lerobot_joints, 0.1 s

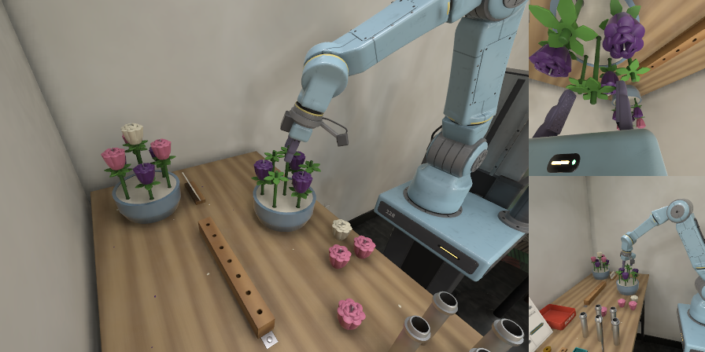R joints -2 19 -22 106 -9 48 4, 542 -149 204, 22 -16 -96, 59 81 0, 63. Torso joints 503. Base. Camera 870 260 482, -45 -71 -54, -85 52 3
{"j1.pos": -2.4, "j2.pos": 19.4, "j3.pos": -22.2, "j4.pos": 105.6, "j5.pos": -8.8, "j6.pos": 48.0, "j7.pos": 3.6, "grip.pos": 88, "t1.pos": 503.2, "forward.pos": 0.0, "left.pos": 0.0, "turn_left.pos": 0.0}

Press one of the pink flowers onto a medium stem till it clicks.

{"j1.pos": -3.3, "j2.pos": 18.5, "j3.pos": -22.5, "j4.pos": 103.9, "j5.pos": -10.4, "j6.pos": 51.0, "j7.pos": 3.8, "grip.pos": 88, "t1.pos": 503.3, "forward.pos": 0.0, "left.pos": 0.2, "turn_left.pos": 0.0}
